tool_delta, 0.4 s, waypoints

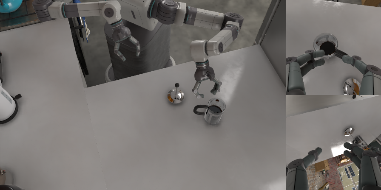R -96 1283 972, 36 76 -54, 93 -28 23, 56, tips 0 -39 146, 12 34 147, -12 34 147. L 272 1322 756, 22 79 -57, -93 0 -36, 40, tips 0 29 130, 12 -28 131, -12 -27 131. Camera 1490, -2 87 50, 100 3 0

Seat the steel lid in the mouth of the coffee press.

R495522548482481476493t500503500i500500500m500500500 L434548450494498507501t500501500i500500500m500500500
